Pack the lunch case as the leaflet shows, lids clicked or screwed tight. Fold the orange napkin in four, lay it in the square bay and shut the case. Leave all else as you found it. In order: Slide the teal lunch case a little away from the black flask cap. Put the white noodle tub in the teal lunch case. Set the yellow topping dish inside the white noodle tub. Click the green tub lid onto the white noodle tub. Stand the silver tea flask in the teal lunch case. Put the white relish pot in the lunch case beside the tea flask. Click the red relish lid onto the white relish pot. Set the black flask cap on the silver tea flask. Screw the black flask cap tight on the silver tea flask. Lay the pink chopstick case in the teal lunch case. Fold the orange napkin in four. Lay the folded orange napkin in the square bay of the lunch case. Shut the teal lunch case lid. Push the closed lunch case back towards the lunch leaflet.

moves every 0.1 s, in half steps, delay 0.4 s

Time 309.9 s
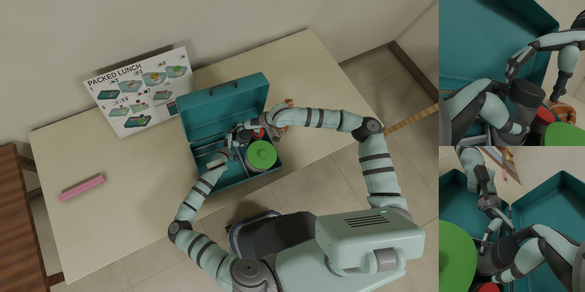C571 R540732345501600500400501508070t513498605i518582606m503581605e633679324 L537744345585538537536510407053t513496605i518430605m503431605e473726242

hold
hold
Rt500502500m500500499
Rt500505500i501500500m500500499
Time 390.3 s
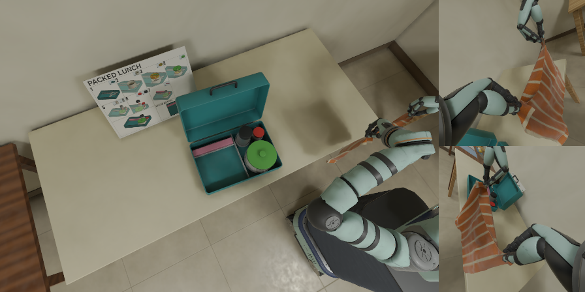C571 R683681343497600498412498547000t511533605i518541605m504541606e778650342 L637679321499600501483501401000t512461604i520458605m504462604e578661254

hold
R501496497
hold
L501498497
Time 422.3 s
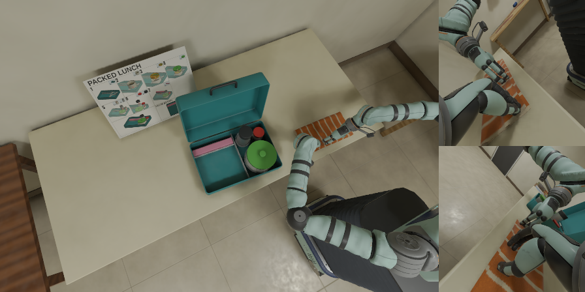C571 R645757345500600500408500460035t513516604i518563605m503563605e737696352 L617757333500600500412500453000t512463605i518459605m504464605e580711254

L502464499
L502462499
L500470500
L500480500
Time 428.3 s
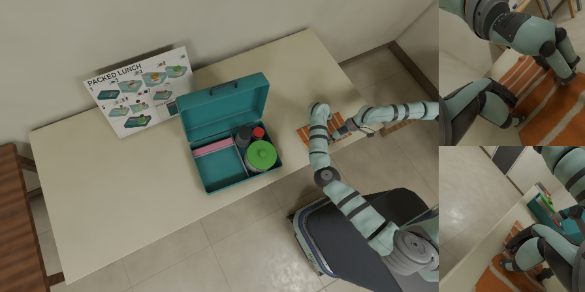C571 R646757345500600500408500460017t512524605i518554605m503552605e736695352 L636758367501600500408500461018t513478604i517447606m504447605e609708289

Ri500495500m500494500 Lt499496500i500506499m500505500
Rt500501499i500494500m500494499 Lt499496500i500507498m500505500
Ri500494499m501494499 Lt499495500m500505500
Ri500494498m501495499 Lt500494500m500505500
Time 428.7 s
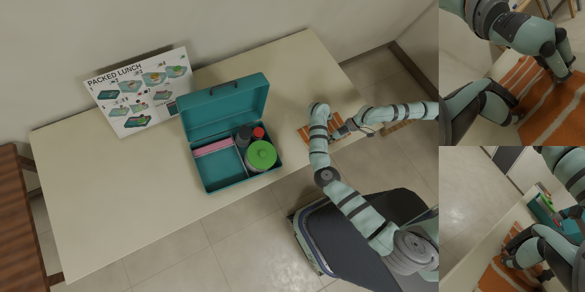C571 R646757345500600500408500460008t512528605i518549605m503547606e736695352 L637758367501600500408500461010t513474604i517453606m504451605e609708289

Rt501505499i500498499m500499499 Lt500499500m500505500
Rt501510498i499497499m500499499 Lt500497499i500502499
Rt501514496i499494498m500497498 Lt500492498i500503499m500502499
Ri499493497 Lt500487496i499506498m500502498
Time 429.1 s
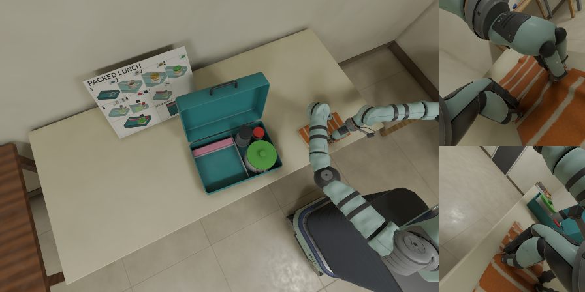C571 R646757345500600500408500460001t512529605i518543606m503542606e736695352 L636757367500600500408500461002t513472605i518459605m504456605e609708289

Lt500485495i499508497m500503497
Lm500503498
R503498501 L499496498
R503482501 L498478496500498500500
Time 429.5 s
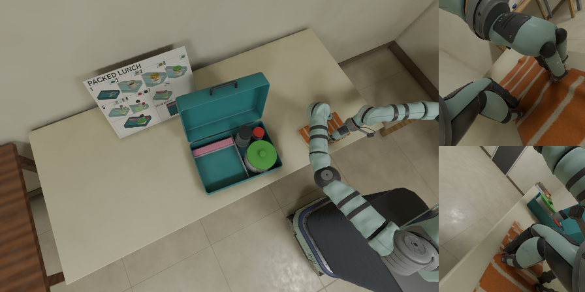C571 R646757345500600500408500460000t512530605i518543605m503542605e736695352 L637757367500600500408500461000t513472605i518458605m504459606e609708289

R501462502 L498460496
R501450497 L500448496501500502500
R502442495 L502440495
R502428499 L502430495
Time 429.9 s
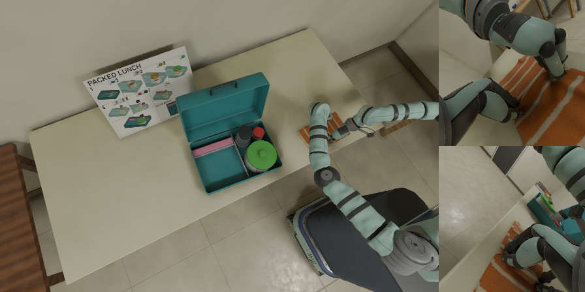C571 R646757345501600500408501460000t512530605i518543605m503542605e736695352 L636757367500600500408500461000t513470605i518459605m503458605e608708289

R501420497 L500420496
R498418496 L498416496
R493416494e493452499 L493414494
R486414488e483452496 L484414487e487452499
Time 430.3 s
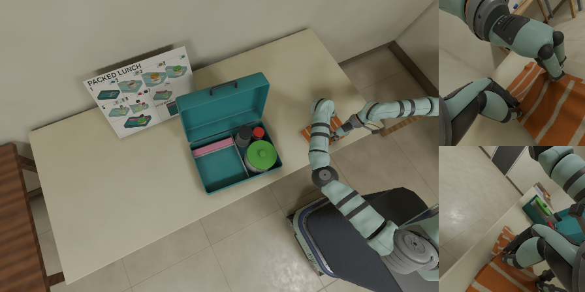C571 R646748345501600500408501460000t512530605i518543605m503542605e738689353 L636747367499600500408499460000t513470605i518459605m503458605e605704288

R478414483500498500500e473456492 L474414480499498498500e480452493
R467416477 L466416475
R461418473500498500500 L461418473500498500500
R461418473500496500500 L460418471500496500500
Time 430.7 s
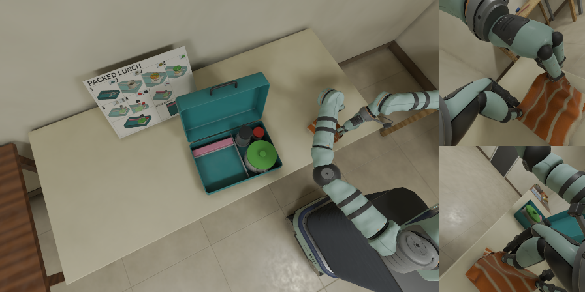C571 R645727345501600500408501460000t512530605i518543605m503542605e737676353 L635727367499600500408499460000t513470605i518459605m503458605e600692288

R463424474 L462422472
R468430476 L466430475
R474442480500498500500 L473444481498498501500
R484460487 L484460487
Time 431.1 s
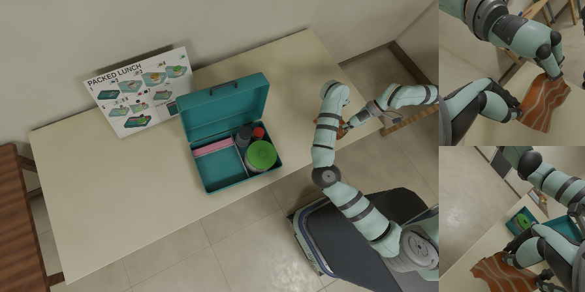C571 R638711341501600500409501459000t512530605i518543605m503542605e731668350 L628711362500600500409500458000t513470605i518459605m503458605e596685285

R492476492 L490474491
R496486495501500502500 L496486495
R498492496 L500492496
hold
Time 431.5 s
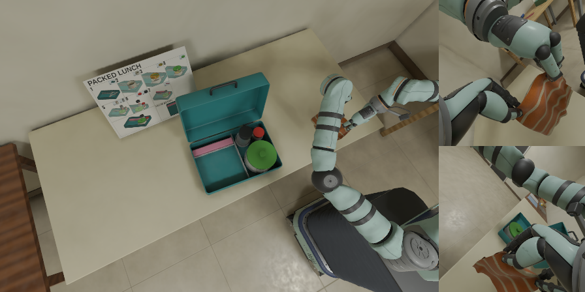C571 R630696336501600500410501457000t512530605i518543605m503542605e722661346 L620696357500600500410500457000t513470605i518459605m503458605e592676282

hold
R504496498
hold
hold
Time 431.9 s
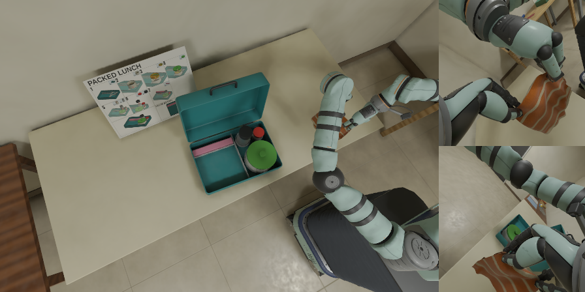C571 R629693335501600500410501457000t512530605i518542605m503542605e720659344 L618692356500600500410499457000t513470605i518459605m503458605e592674281

hold
hold
hold
R504498498 L503496497
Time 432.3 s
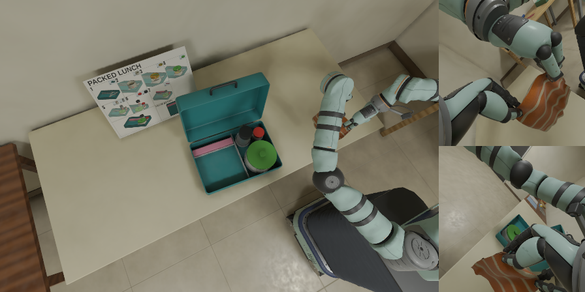C571 R629692335501600500410501457000t512530605i518542605m503542605e721659344 L618692356500600499410499456000t513470605i518459605m503458605e592674281

hold
hold
hold
hold
B500503500
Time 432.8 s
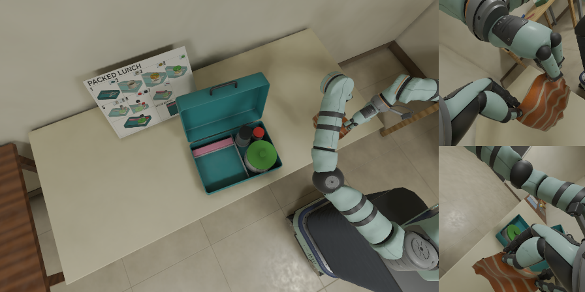C571 R629692335501600500410501457000t512530605i518542605m503542605e721659344 L618692356500600499410499457000t513470605i518459605m503458605e592674281

B500509499
B501515498
B502522498
B502528498
B501534498
B502540497
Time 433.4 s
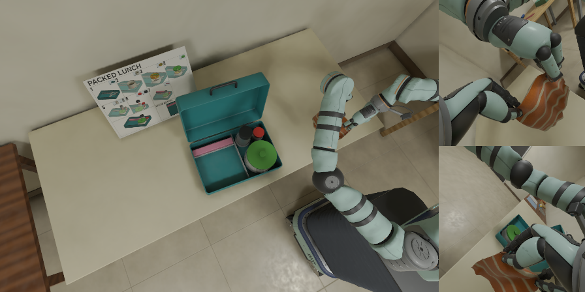C571 R628692335500600500410500457000t512530605i518542605m503542605e719659344 L617692356499600499410499457000t513470605i518459605m503458605e590674280

B503545496
B503550496
B503555495
B503559495
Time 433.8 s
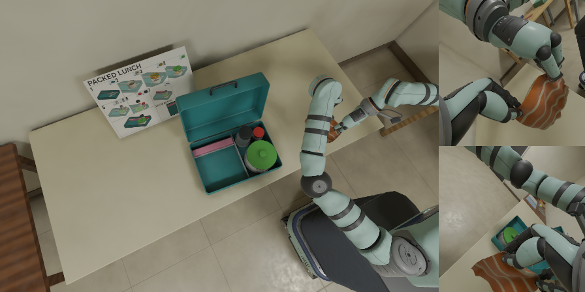C571 R615693330500600500409500458000t512530605i518542605m503542605e705659337 L604692351499600499410499457000t513470605i518459605m503458605e575674275

B503562495
B504565495
B504568495
B504569494
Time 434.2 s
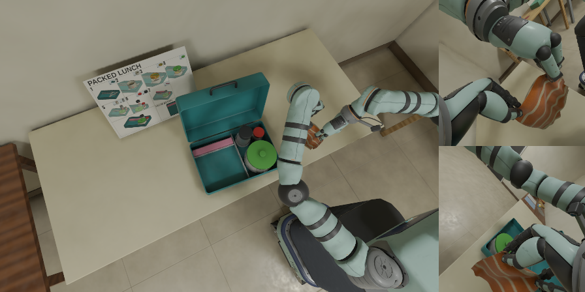C571 R598692323500600500409500459000t512530605i518542605m503542605e690659331 L588692345499600499409499458000t513470605i518459605m503458605e559674270

B504570494
B504571494
B504570494
B504569495
